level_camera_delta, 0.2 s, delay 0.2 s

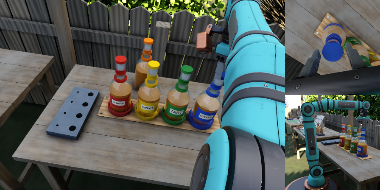R 337 399 563, 9 99 -10, -74 0 -68, 56. Camera 691, 6 69 72, 100 -9 0

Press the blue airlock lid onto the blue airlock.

R495462486503500502500
